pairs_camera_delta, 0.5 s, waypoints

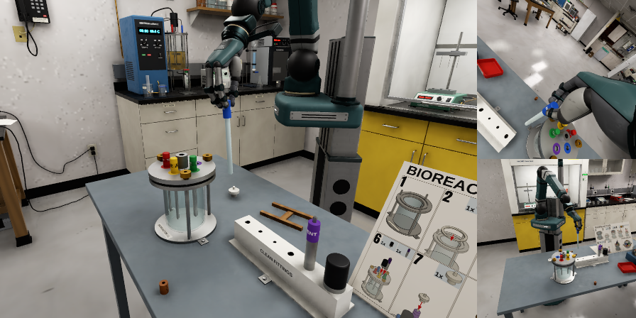R -26 -130 636, 8 96 25, -68 24 -69, 10, tips 16 34 124, 24 59 125, 6 59 125. Base. Camera 478, 1 -94 -35

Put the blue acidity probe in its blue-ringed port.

position x=-104 y=-87 z=+61 rotation rx=-0.2 ry=+13.8 rz=+5.8 grip=-10 thumb thumb_x=+1 thumb_y=+14 thumb_z=-5 index index_x=-1 index_y=-7 index_z=-3 middle middle_x=+0 middle_y=-8 middle_z=-3 | base forward=+0 left=+0 turn_left=+0.0
